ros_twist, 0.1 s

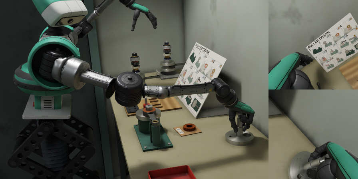R 722 -318 50, -1 0 -100, 97 25 0, 16, tips 15 31 124, 24 62 125, 5 62 125, -10 41 59, -21 40 54. L 480 294 384, 0 -1 -100, -100 1 0, 96, tips 15 12 123, 21 -106 124, 4 -106 125, -13 -107 122, -28 -104 102. Base. Camera 169 -1478 660, 12 94 -32, 98 -16 -8

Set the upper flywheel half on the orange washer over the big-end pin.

right_twist: {linear: {x: -0.001, y: 0.000, z: 0.012}, angular: {x: 0.00, y: 0.00, z: 0.00}}
right_gripper: {position: 0.001}
right_thumb: {thumb_x: 0.001, thumb_y: 0.021, thumb_z: -0.009}
right_index: {index_x: -0.008, index_y: -0.012, index_z: -0.008}
right_middle: {middle_x: 0.002, middle_y: -0.012, middle_z: 0.000}
right_ring: {ring_x: 0.000, ring_y: 0.000, ring_z: 0.000}
right_little: {little_x: 0.000, little_y: 0.000, little_z: 0.000}
left_twist: {linear: {x: 0.000, y: 0.000, z: 0.000}, angular: {x: 0.00, y: 0.00, z: 0.00}}
left_gripper: {position: 0.096}
left_thumb: {thumb_x: 0.000, thumb_y: 0.000, thumb_z: 0.000}
left_index: {index_x: 0.000, index_y: 0.000, index_z: 0.000}
left_middle: {middle_x: 0.000, middle_y: 0.000, middle_z: 0.000}
left_ring: {ring_x: 0.000, ring_y: 0.000, ring_z: 0.000}
left_little: {little_x: 0.000, little_y: 0.000, little_z: 0.000}
cmd_vel: {linear: {x: 0.000, y: 0.000}, angular: {z: 0.00}}
